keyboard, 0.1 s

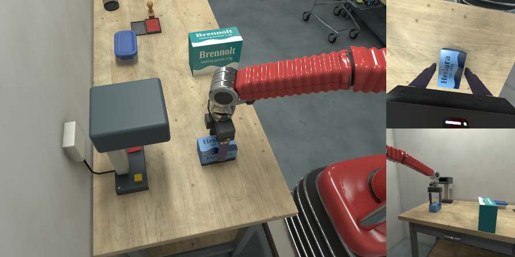R 79 774 480, 0 100 0, 21 0 -98, 91. Camera 837, 0 82 58, 100 0 0

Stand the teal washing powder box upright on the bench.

> d1 r16 w12 j1 z22
